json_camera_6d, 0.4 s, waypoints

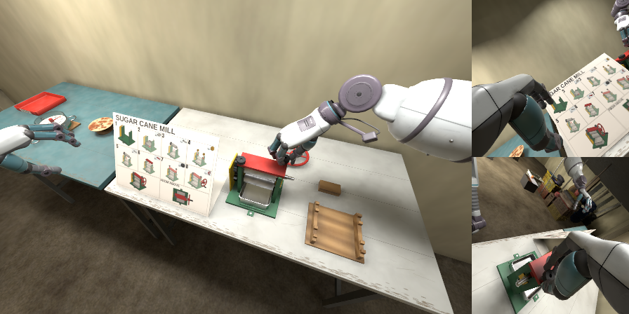R 159 0 591, -7 52 85, -98 11 -15, 19, tips 20 35 154, 33 75 155, 9 75 154. L -501 -5 537, 29 24 93, -45 89 -9, 71, tips 21 -12 153, 34 -104 155, 9 -104 154. Base. Head 0 48. Camera 657, 0 -67 -74
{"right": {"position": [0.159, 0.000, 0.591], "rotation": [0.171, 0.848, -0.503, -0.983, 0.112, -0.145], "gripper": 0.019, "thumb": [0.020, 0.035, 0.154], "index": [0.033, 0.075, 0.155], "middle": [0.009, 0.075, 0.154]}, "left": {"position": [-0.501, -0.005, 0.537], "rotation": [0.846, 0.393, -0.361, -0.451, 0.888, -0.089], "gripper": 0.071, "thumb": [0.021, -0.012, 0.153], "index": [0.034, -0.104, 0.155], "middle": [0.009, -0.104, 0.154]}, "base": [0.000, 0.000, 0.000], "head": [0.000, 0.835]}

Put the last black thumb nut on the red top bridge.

{"right": {"position": [0.159, 0.007, 0.598], "rotation": [0.154, 0.849, -0.505, -0.986, 0.099, -0.134], "gripper": 0.005, "thumb": [0.025, 0.067, 0.143], "index": [0.030, 0.056, 0.148], "middle": [0.008, 0.061, 0.148]}, "left": {"position": [-0.501, -0.005, 0.537], "rotation": [0.846, 0.393, -0.361, -0.451, 0.888, -0.088], "gripper": 0.071, "thumb": [0.021, -0.012, 0.153], "index": [0.034, -0.104, 0.155], "middle": [0.009, -0.104, 0.154]}, "base": [0.000, 0.000, 0.000], "head": [-0.001, 0.835]}
